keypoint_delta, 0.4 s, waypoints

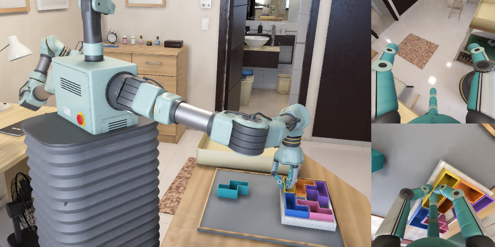R 346 603 1068, 0 100 -2, 97 0 -23, 0, tips 0 -9 147, 6 4 146, -6 4 146. L -445 384 1799, 79 56 26, 51 -35 -79, 142, tips 0 82 147, 71 -41 147, -71 -41 147. Base. Camera 655, 1 34 94, 100 -2 0

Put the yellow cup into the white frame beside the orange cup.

R500500500500500500500500500t500499500i501500500m499500500 L500500500500500500500499500 B500500500
